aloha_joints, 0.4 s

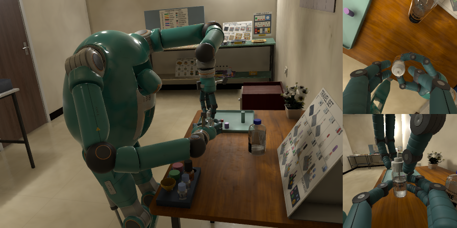R joints 31 42 -39 98 134 -46 -1, 393 -9 138, 1 100 -6, 100 -1 -1, 24, tips 0 -21 145, 12 20 146, -12 21 146. L joints 102 35 -82 105 91 -82 -147, 394 -4 184, 3 3 -100, 53 -85 -1, 35, tips 0 26 145, 12 -27 146, -12 -25 146. Torso joints 472. Base. Camera 627 -1092 587, -32 88 -34, 95 31 -8
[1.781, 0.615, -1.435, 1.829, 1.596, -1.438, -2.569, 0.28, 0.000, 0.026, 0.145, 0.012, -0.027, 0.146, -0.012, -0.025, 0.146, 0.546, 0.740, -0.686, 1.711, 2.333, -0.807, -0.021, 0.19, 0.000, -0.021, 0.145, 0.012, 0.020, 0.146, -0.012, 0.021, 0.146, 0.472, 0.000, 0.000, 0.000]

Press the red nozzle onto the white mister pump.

[1.831, 0.689, -1.413, 1.876, 1.663, -1.461, -2.545, 0.29, 0.000, 0.027, 0.145, 0.012, -0.027, 0.147, -0.012, -0.027, 0.146, 0.548, 0.741, -0.686, 1.713, 2.332, -0.806, -0.020, 0.08, 0.000, 0.007, 0.131, 0.012, -0.002, 0.137, -0.012, -0.002, 0.137, 0.471, 0.000, 0.000, 0.000]
